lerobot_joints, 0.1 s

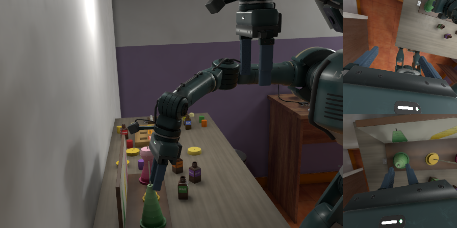R joints 95 -3 -102 53 90 -73 -132, 597 53 132, 26 5 -96, 17 -99 0, 31. L joints 144 42 -108 91 -51 109 -131, 395 223 434, 0 0 -100, 0 -100 0, 110. Torso joints 367. Base. Camera 612 898 554, -7 -96 -27, -100 9 -4
{"right_j1.pos": 94.8, "right_j2.pos": -3.2, "right_j3.pos": -101.7, "right_j4.pos": 53.5, "right_j5.pos": 89.7, "right_j6.pos": -72.6, "right_j7.pos": -131.9, "right_grip.pos": 28, "left_j1.pos": 143.8, "left_j2.pos": 42.2, "left_j3.pos": -108.3, "left_j4.pos": 90.7, "left_j5.pos": -50.5, "left_j6.pos": 108.8, "left_j7.pos": -131.2, "left_grip.pos": 100, "t1.pos": 367.0, "forward.pos": 0.0, "left.pos": 0.0, "turn_left.pos": 0.0}

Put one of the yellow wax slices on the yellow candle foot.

{"right_j1.pos": 97.6, "right_j2.pos": 2.8, "right_j3.pos": -101.1, "right_j4.pos": 63.6, "right_j5.pos": 89.1, "right_j6.pos": -73.7, "right_j7.pos": -127.1, "right_grip.pos": 28, "left_j1.pos": 143.8, "left_j2.pos": 42.1, "left_j3.pos": -108.3, "left_j4.pos": 90.7, "left_j5.pos": -50.5, "left_j6.pos": 108.7, "left_j7.pos": -131.2, "left_grip.pos": 100, "t1.pos": 367.0, "forward.pos": -0.1, "left.pos": -0.1, "turn_left.pos": 0.0}
